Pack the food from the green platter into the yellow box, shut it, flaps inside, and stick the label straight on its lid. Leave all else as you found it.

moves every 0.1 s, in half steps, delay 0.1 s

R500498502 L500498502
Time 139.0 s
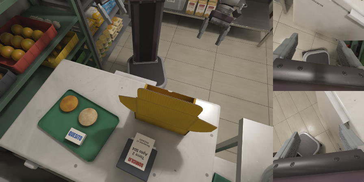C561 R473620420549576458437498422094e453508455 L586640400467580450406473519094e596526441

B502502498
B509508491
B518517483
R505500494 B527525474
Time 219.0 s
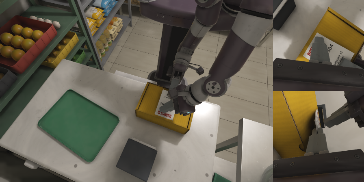C561 R533645326464521409492402480000e556564377 L521643309443582499498500600000e572538346

L501522502
L501510502
L501504502
hold
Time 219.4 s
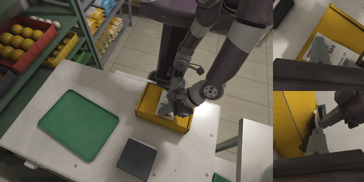C561 R533645326464521409492402480000e556564377 L521647309443582498498501600000e571542345

hold
R499498504500500500515
hold
R499498502
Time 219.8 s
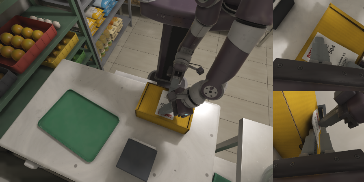C561 R533645326465521409492402480015e556564377 L521647309443582498498501600000e571542345

hold
R501498502500496500500
R502494506500486500500
R503492510500476500500
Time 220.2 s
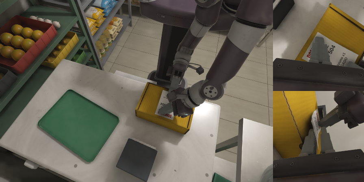C561 R533645326467521408493402480015e556564377 L521647309443582498498501600000e571542345

R504492515502470499500
R506496521502466499500
R509496525502464499500
R510498528502464499500
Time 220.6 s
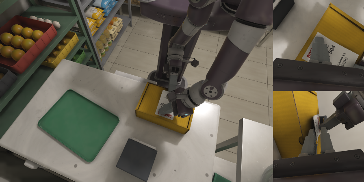C561 R534644330488523403498403477015e550563375 L521647309443582498498501600000e571542345

R510498528502464499500
R510504528508466500500
R512512528517472502500
R516522529524478504500
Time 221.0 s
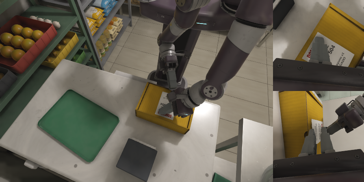C561 R537644335512528405504404473015e541564371 L521647309443582498498501600000e571542345

R516528527528484505500
R513534524531486506500
R509542516531488508500
R502542506527490507500
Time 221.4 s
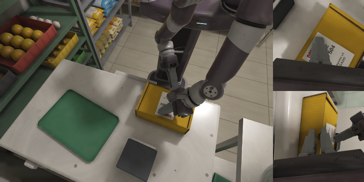C561 R540651340521547414512412454015e536560370 L521647309443582498498501600000e571542345

R497532495519494503500
R495518491511496501500 L503504510
R497508497 L506502521
L511502534
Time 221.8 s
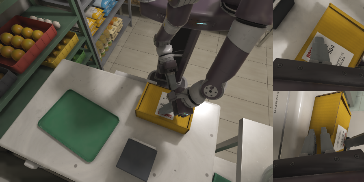C561 R539657339523557421516418445015e532558367 L521647310443582498498501600000e571542345

L514502538
L515502540
L515502541502500499500
L515502541
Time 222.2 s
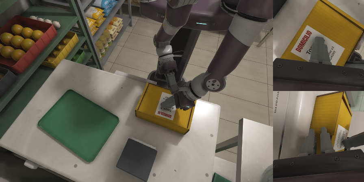C561 R539657339523558422516418445015e532558367 L524647317442582498498501600000e572540348

L515502540
L513502540
R500498500 L513502540
L515502540
